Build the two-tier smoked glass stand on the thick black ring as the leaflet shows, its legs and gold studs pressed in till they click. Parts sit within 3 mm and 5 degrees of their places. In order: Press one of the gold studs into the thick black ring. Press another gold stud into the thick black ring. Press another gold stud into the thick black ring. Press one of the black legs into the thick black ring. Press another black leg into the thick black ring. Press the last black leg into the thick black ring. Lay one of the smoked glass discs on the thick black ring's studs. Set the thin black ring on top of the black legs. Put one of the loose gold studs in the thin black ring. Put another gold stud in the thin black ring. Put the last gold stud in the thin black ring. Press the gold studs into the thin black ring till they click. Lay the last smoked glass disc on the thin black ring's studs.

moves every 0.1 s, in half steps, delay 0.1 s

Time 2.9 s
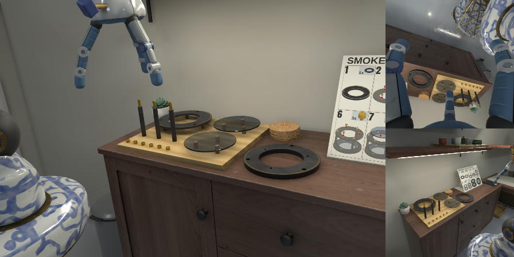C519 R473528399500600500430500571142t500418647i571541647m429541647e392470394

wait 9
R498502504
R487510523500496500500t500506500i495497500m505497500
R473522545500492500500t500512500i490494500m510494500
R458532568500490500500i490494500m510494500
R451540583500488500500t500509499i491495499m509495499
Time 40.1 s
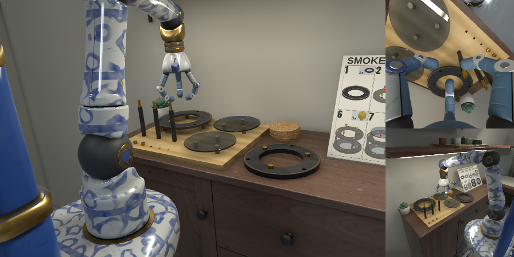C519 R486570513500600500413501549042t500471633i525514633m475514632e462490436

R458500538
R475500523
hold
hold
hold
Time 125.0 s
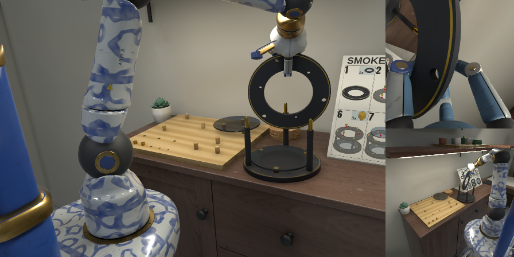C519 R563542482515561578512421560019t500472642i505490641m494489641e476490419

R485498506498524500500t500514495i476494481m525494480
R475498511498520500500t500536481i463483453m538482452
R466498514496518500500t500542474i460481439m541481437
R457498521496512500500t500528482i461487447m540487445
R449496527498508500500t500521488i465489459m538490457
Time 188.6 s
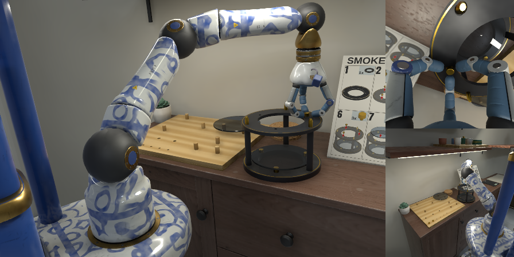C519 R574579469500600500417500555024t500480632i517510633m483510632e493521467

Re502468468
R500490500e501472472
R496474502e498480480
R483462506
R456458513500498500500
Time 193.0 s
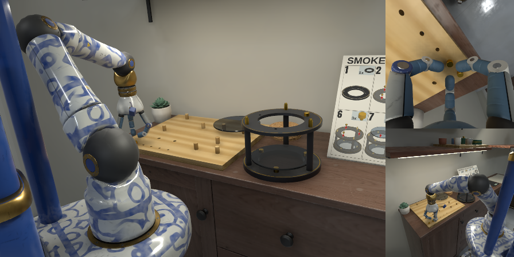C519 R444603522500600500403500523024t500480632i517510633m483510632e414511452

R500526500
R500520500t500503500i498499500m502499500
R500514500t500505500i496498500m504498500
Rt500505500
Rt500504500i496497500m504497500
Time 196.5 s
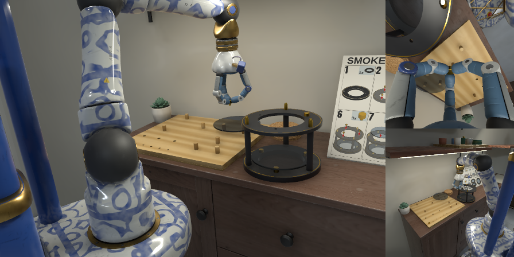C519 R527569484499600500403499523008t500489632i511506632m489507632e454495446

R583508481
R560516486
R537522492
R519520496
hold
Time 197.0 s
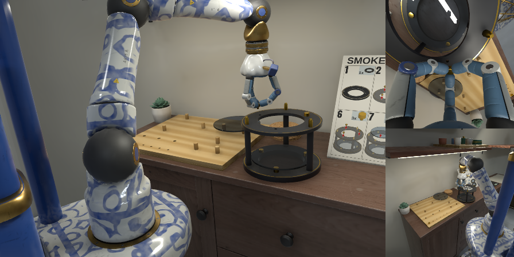C519 R544573480499600500403499523008t500489632i511506632m489507632e468501456

hold
hold
R500506500
R502512500t500524477i469482458
R502514500
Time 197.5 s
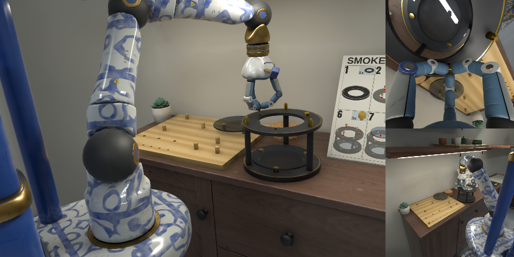C519 R545575480500600500403500523008t500489632i511506632m489507632e468501456

R500514500
R500514500
R500514500
R500510500
hold
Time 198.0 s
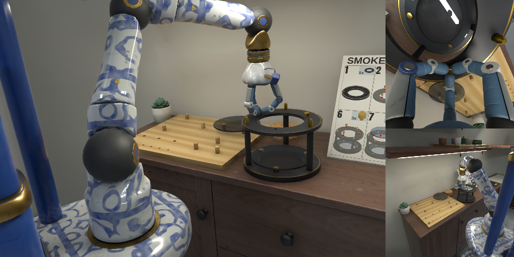C519 R545578480500600500403500523008t500489632i510506632m489507632e468502457

hold
Rt500514489i480488481m520488482
Rt500501500i499500500m501500500
Rt500499500i501500500m499500500
Rt500498500i501501500m499501500
Rt500498500i502501500m498501500
Rt500497500i502501500m498501500
Rt500493500i506504500m494504500
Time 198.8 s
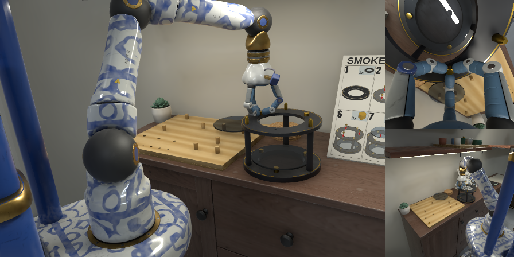C519 R545578480500600500403500523013t500486632i512507633m487508633e468502457

Rt500493500i505503500m495503500
Rt500496500m497502500
hold
hold
hold
R498482500
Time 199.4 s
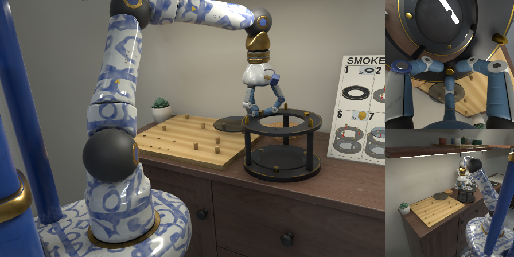C519 R545578480500600500403500523025t500480632i517510633m483510633e468502457

R492464501
R467456508
R438460515
R413472521
R399488523
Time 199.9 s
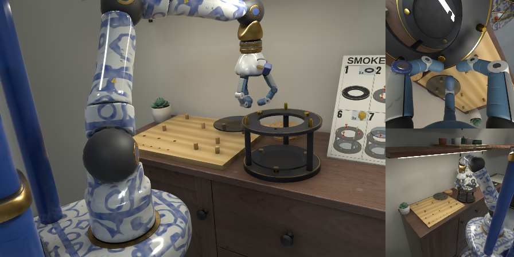C519 R536570483500600500403500523025t500480632i518511633m483510633e459497450

R394500527
R394508531e442484461
R397516537
R399522541
R403526544
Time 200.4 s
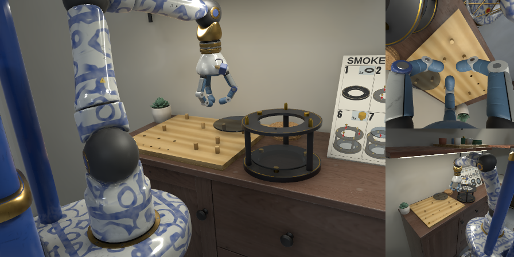C519 R511571490501600500403501523025t500480632i518511633m483510633e447493442

R405528544
R406532546
R406532548
R406532548
R406532546e450522515
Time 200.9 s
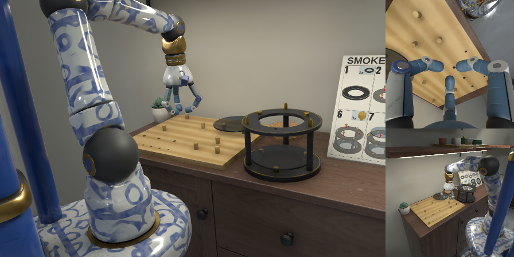C519 R486578502501600500403501523025t500480632i518511633m483510633e435495441

R406532546
R406532548
R408532548
R406532546502500500500
R406532546
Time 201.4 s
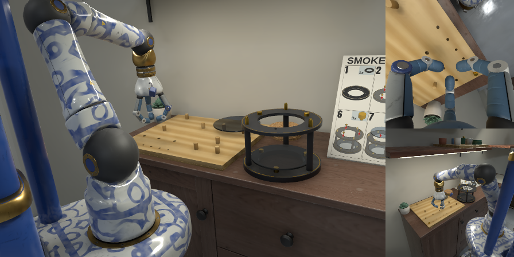C519 R461587515501600500403501523025t500480632i518511633m483510633e423502446

R410532547
R423538540
R438542531
R462542520
R481536510
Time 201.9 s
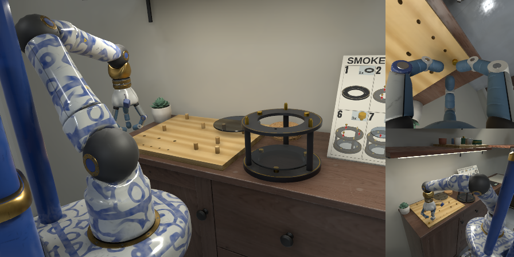C519 R438598526501600500403501523025t500480632i518511633m483510633e412513452

R496520504
R500506500
hold
hold
R502510502
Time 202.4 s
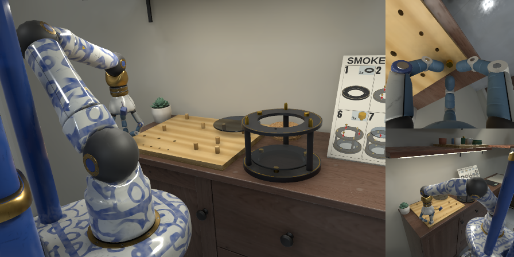C519 R437602527500600501403500523025t500480632i518511633m483510633e412513453

R502520502i499499499
R502524500
R502520500t500503500i497498500m502498500
R500512500t500505500i496497500m504497500
R500506500
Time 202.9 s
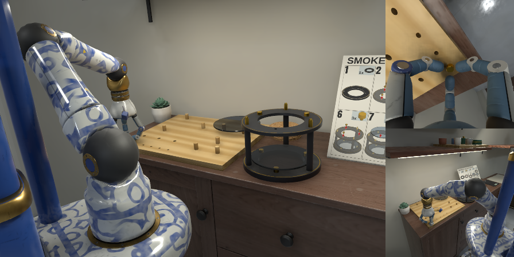C519 R437606527500600501403500523023t500481632i517510632m483510633e411515455

Rt500504500i496497500m504498500
Rt500504500i496498500m505498500
Ri495498500m505498500
Rt500504500i499500500m505497500
Rt500504497i492496494m507496494
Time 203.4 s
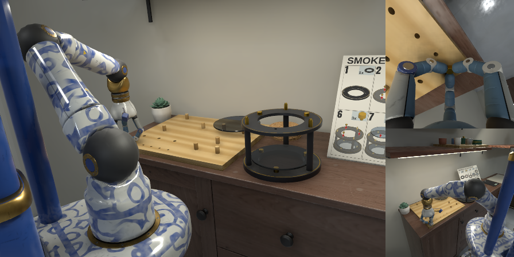C519 R437607527500600501403500523011t500487633i512507633m488507633e411515455

Rt500515488i479488479m521488479
R500498500t500519483i474485471m525485471
R500488500i474485473m524486473
R500472498m525486473
R506456497i474485472m525485472
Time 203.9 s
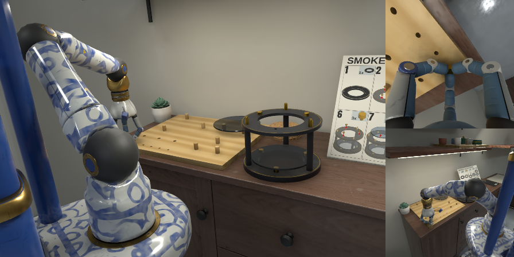C519 R437606527500600501403500523008t500489632i511506632m490506632e411515455

R517444492t500519483i473484471m526485471
R543438479t500520482i473484469m526485470
R570440465i472484469m527484469
R587450455t500522479i470483464m529483464
R594460452t500524476i469482459m531482459
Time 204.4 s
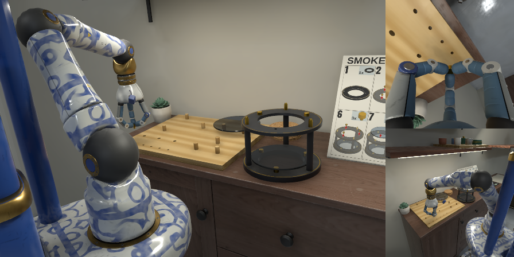C519 R450590520500600501403500523008t500489632i511506632m489506632e419505448

R596466450
R598468450
R598468450e540478486
R598468450
R598468450
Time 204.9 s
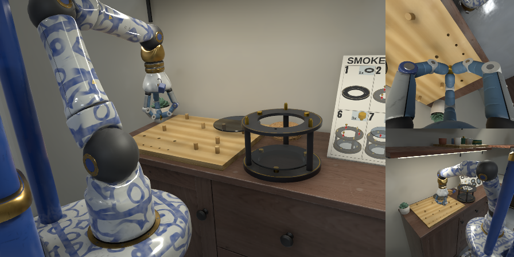C519 R473582509500600501403500523008t500489632i511507632m489506632e428498443

R598468450
R596468450
R596468452
R596468450498500500500
R596470446
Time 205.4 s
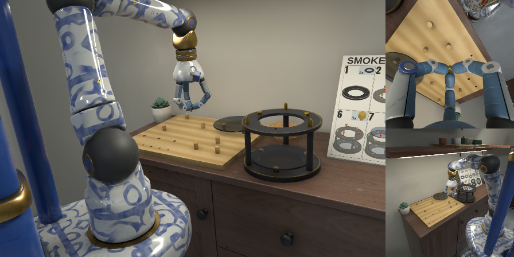C519 R502573494500600501403500523008t500489632i511507632m489506632e443493440

R593476440
R590482433
R586488427
R581494422
R579498420
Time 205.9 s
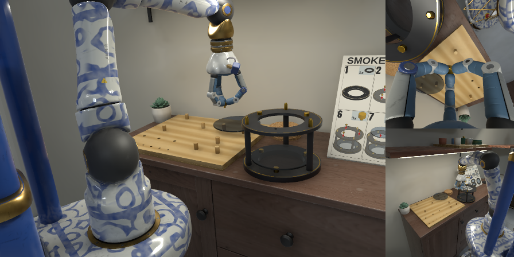C519 R525569476499600500403499523008t500489632i511507632m489506632e454491438

R577500418
R577500418
R575500420
R566506431
R552512443
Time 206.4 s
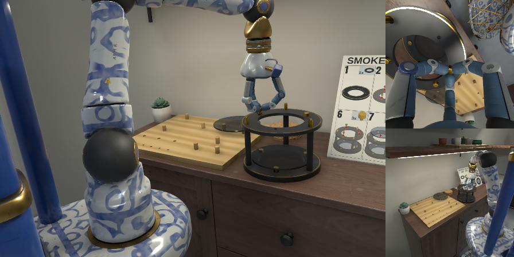C519 R544569455499600500403499523008t500489632i511507632m489506632e466493440

R534520464
R521524478
R509516493
hold
hold
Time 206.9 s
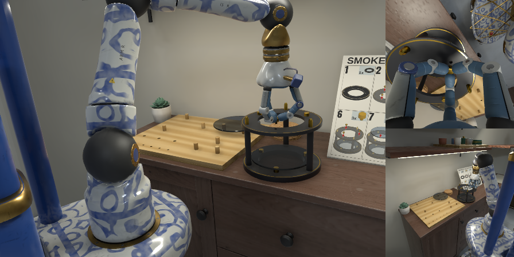C519 R550573450500600500403500523008t500489632i511507632m489506632e470494443

hold
R498506498
R496514498
R496516498
R498514500
